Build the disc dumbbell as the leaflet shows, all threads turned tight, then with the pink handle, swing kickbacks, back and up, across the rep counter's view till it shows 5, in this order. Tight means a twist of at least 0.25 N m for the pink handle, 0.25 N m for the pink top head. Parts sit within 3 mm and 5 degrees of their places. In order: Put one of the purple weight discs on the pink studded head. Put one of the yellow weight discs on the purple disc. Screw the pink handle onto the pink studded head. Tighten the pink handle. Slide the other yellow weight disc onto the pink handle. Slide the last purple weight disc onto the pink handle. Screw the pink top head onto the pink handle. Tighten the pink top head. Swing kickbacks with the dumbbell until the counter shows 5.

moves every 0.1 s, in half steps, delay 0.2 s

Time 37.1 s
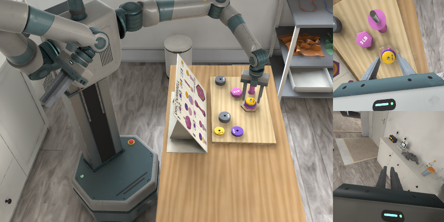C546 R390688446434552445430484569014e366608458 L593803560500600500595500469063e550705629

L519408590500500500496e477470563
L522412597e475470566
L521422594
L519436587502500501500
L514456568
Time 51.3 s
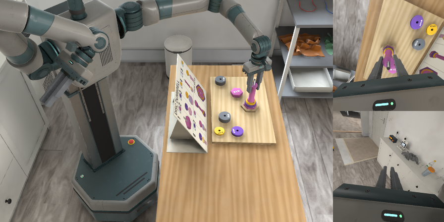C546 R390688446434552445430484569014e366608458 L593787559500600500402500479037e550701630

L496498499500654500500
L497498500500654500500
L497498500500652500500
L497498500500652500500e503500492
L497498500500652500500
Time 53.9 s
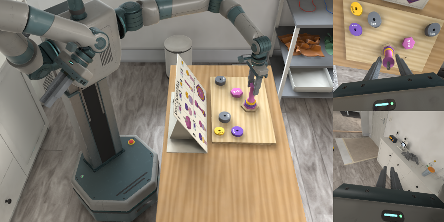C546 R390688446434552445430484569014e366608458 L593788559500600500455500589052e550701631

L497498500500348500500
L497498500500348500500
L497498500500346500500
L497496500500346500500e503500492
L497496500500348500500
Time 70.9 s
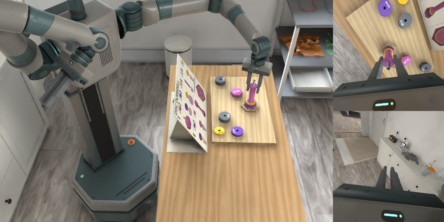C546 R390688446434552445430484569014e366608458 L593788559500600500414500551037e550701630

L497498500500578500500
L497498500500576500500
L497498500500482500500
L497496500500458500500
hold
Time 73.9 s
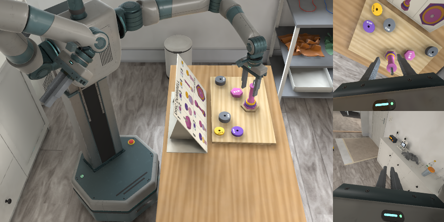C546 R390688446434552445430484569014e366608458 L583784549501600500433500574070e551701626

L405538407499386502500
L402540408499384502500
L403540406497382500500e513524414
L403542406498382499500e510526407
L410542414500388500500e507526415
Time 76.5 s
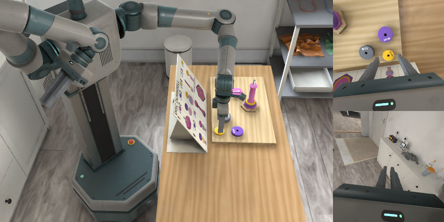C546 R390688446434552445430484569014e367608458 L549806518500600500508500400070e555714599

L497516500500406500500
L497516500500428500500
L497516500500452500500e498512493
L497514500500474500500e499506494
L497514500e499504494
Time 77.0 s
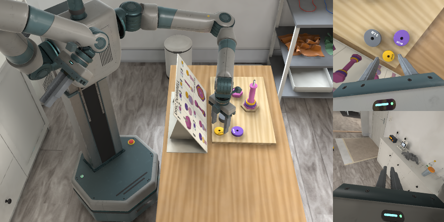C546 R390688446434552445430484569014e366608458 L549809518500600500567500425070e554718600

L497516500
L497516500
L497516500
L497514500
L497512500
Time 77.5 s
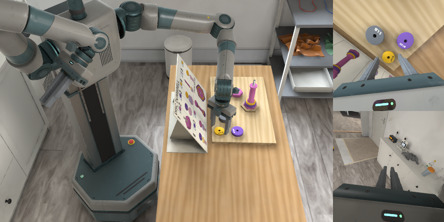C546 R390688446434552445430484569014e367608458 L549812518500600500572500431070e554719599

L497510500
L497508500
L497504500498500499490
L497502500
hold
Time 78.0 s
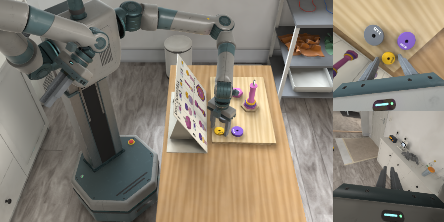C546 R390688446434552445430484569014e367608458 L549815518500600500572500431068e554720598

L498500499
L498500499500500500460
L498500499500500500460
L497500500500500500490
L497500500500500500490
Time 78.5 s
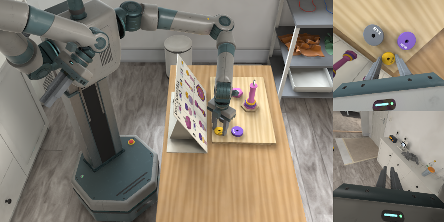C546 R390688446434552445430484569014e367608458 L549816518500600500572500431049e554720599

L497496500500498500490
L497478500500496500500
L497454500500492500500
L499418502500488500500
L502388507500484500500e508450516
L515370516500482500500e508438529
L530368530500480500500e506436535
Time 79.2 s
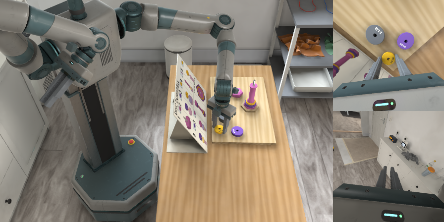C546 R390688446434552445430484569014e367608458 L549808518500600499575500434049e554716601

L550382550502478501500
L569398568502478501500
L584416581502478501500
L593428589500478500500
L595436593501478498500
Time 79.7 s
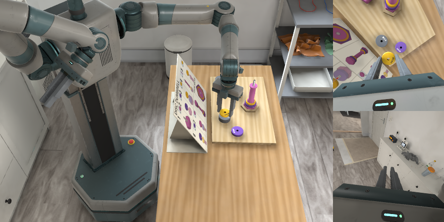C546 R390688446434552445430484569014e366608458 L558785526500600499584500446049e554705613

L597438594501478498500
L597438594501480498500e486476558
L597438591501480498500e487474550
L592444587501480498500
L584450581500482500500
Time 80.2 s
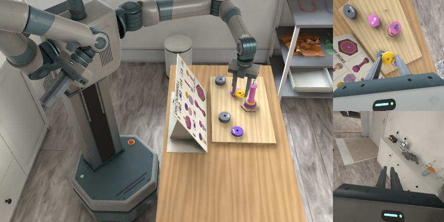C546 R390688446434552445430484569014e366608458 L577773544500600500591500458049e551700627

L568466566500486500500
L550478550
L530490530501496498500
hold
hold
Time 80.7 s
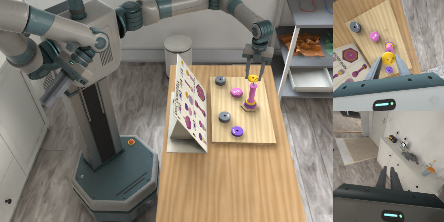C546 R390688446434552445430484569014e367608458 L592766558499600499595501468049e549699632

hold
hold
L497504500
L497510500
L497512500
L496508499
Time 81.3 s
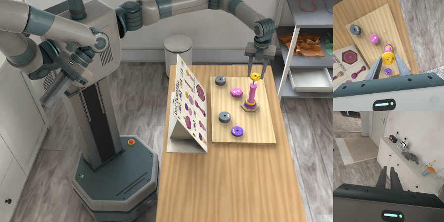C546 R390688446434552445430484569014e367608458 L593766559500600500595500468049e549699632

L496504499
hold
hold
hold
L497500500
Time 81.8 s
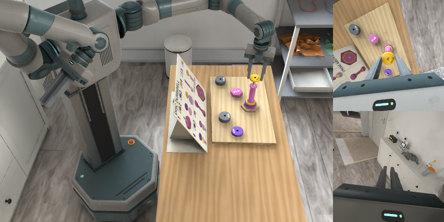C546 R390688446434552445430484569014e367608458 L593768559500600500595500468049e549699632

L497504500
L497508500
L497510500
L497508500
L497506500
L497504500
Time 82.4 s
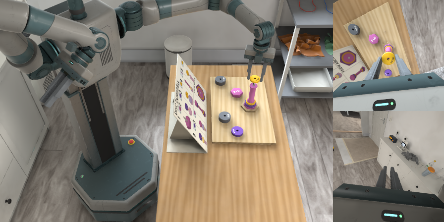C546 R390688446434552445430484569014e367608458 L593770559500600500595500468049e549700632

hold
hold
hold
L497510500
L497524500
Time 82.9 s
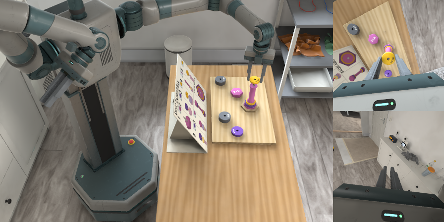C546 R390688446434552445430484569014e367608458 L593771559500600500595500468049e549700632

L497534500
L497536500
L497530500
L497520500
hold
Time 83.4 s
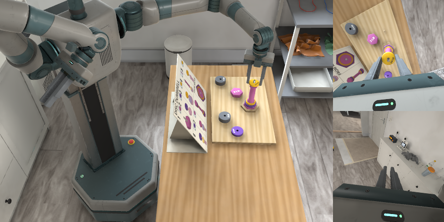C546 R390688446434552445430484569014e367608458 L593777559500600500595500468049e549702632

hold
hold
hold
L497500500500500500514
hold
hold
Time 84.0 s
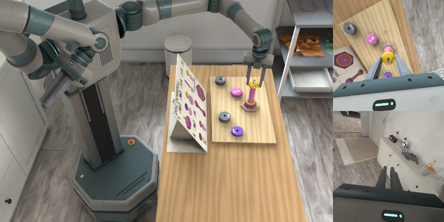C546 R390688446434552445430484569014e367608458 L593778559500600500595500468051e549702632

hold
L496492499
L496478499
L494462495500500500505
L482466474e507488480
L469482449500502500508e513492462
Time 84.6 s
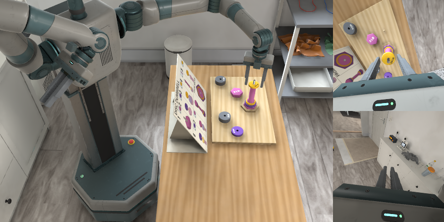C546 R390688446434552445430484569014e367608458 L593777559500600500595500468063e549702632

L456512422
L449538408501504498505
L445554400500506500500
L442562401500506500500
L442564401498506499500
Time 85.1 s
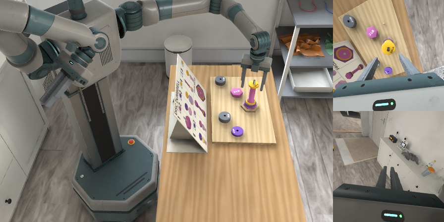C546 R390688446434552445430484569014e366608458 L587778547500600500594500467078e552703623

L442566401498506499500e513532414
L443566399498506499500e510532407
L445568403500506500500e506534409
L451564415e503532417
L461558433500504500500
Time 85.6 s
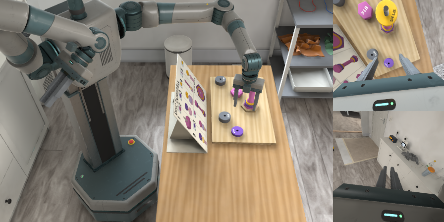C546 R390688446434552445430484569014e367607458 L576791527500600500593500463078e555709606

L474544455498504499500
L485530476
L492516491
hold
hold
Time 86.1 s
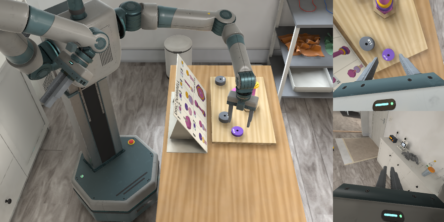C546 R390688446434552445430484569014e367607458 L571801516500600500592500460078e555713597

hold
hold
L496516499
L496536499
L496558499
L498564499
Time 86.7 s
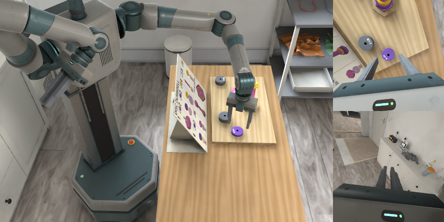C546 R390688446434552445430484569014e367607458 L570803516500600500592500460078e555715597

L497556500
L497540500500500500490
L499522502
L497510500
hold
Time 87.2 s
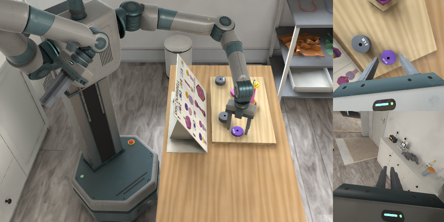C546 R390688446434552445430484569014e367607458 L570814516500600500592500460068e554720595

hold
hold
L497498500500500500460
L497498500500500500460
L497498500500500500460
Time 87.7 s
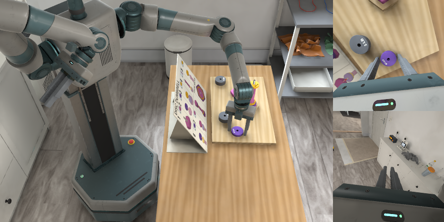C546 R390688446434552445430484569014e367607458 L570815516500600500592500460066e553720595

L497498500500500500490
L497488500500500500490
L497470500500500500490
L498440499500498500500e505472506
L498408499e508456509
L500382503500496500500e509444514
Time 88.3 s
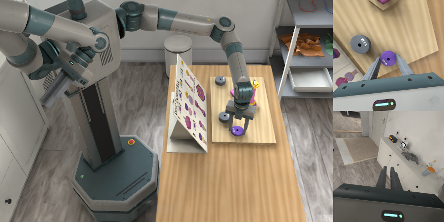C546 R390688446434552445430484569014e367607458 L570813516500600500592500460057e554719596

L502370511500496500500e509440522
L509370524500496500500
L520378543500496500500
L530392563500496500500
L542408584500494500500
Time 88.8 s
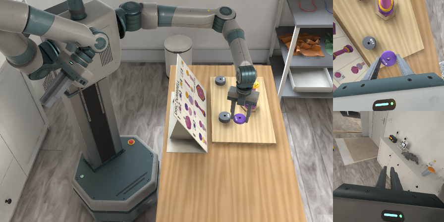C546 R390688446434552445430484569014e366608458 L572789519500600500593500463057e555708602

L549422597
L553432606502496501500
L553438608502496501500
L555442610e486474572
L553444606501496498500
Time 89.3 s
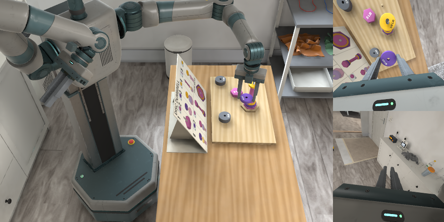C546 R390688446434552445430484569014e366608458 L582774537500600500594500466057e554702618

L549450600501496498500
L542460587
L534474568
L522490547500498500500
L511504526
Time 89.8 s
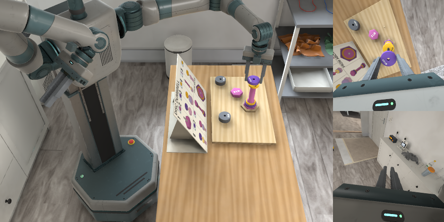C546 R390688446434552445430484569014e366608458 L592766556500600500595500468057e550698631

L502512511
L498510503
L497506500
hold
L497498500
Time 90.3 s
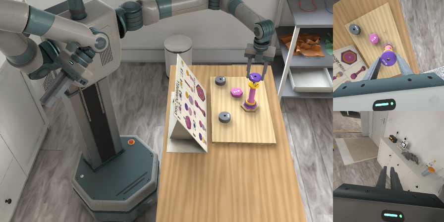C546 R390688446434552445430484569014e366608458 L593768559500600500595500468057e549699632

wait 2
L497500500
L497502500
L496506502
L494508501
L494508501
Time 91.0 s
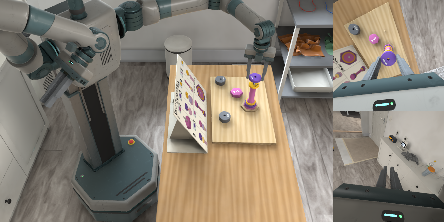C546 R390688446434552445430484569014e366608458 L593769559500600500595500468057e549699632

L497506500
L497504500
hold
hold
hold
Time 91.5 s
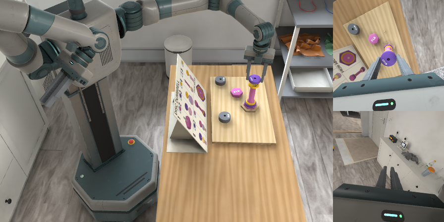C546 R390688446434552445430484569014e366608458 L593771559500600500595500468057e549700632

hold
L497504500
L497514500
L497522500
L497522500
L496518499
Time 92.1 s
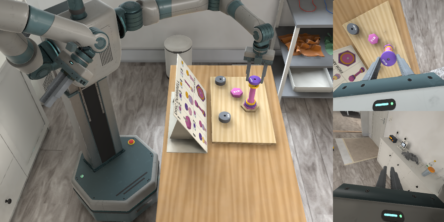C546 R390688446434552445430484569014e366608458 L593773559500600500595500468057e549701632

L496510499
hold
L497498500
hold
hold
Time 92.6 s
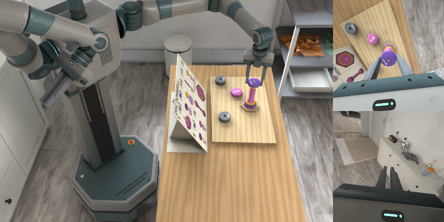C546 R390688446434552445430484569014e366608458 L593776559500600500595500468057e549701632

L497498500500500500514
hold
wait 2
L497488500
L497474500
L490456510501512498503
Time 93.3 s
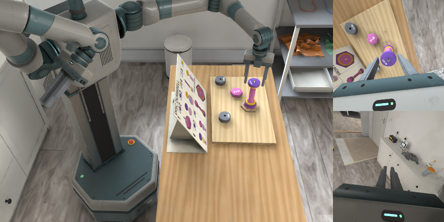C546 R390688446434552445430484569014e367608458 L593776559500600500595500468071e549701632

L481446528501532498500
L467450553500562500503
L458464576500592500500
L449486590500616500500
L445508596502632501500
